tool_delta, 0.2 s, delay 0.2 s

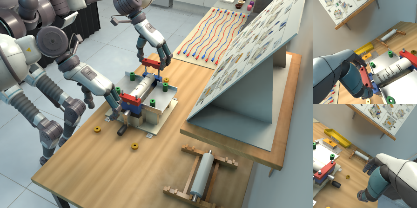R -169 587 604, 1 100 0, 89 -1 -46, 70, tips 21 13 153, 34 103 155, 9 103 155. L -11 610 911, 0 100 1, -89 -1 45, 79, tips 21 -9 153, 34 -108 154, 9 -109 154. Base. Camera 1607, 1 68 73, 100 -1 0

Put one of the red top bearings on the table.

R500500500500500500501t500500500i500500500m500500500 L500499497500500500485t502464496i498516500m500518497 B500500500
